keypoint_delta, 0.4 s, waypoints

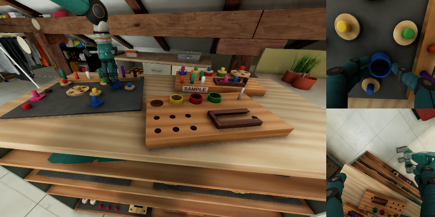R 386 -96 -123, -1 100 1, -85 0 -53, 126, tips 0 -75 146, 12 74 147, -12 74 147. L -221 193 489, 0 100 1, -11 -1 99, 38, tips 0 28 146, 12 -26 147, -12 -27 147. Base. Head 46 36. Camera 239, 0 59 81, 100 0 0

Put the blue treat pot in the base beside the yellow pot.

R500500500 L511478491502501482499501516t500489497i500508498m500508498 B500500500 E500500
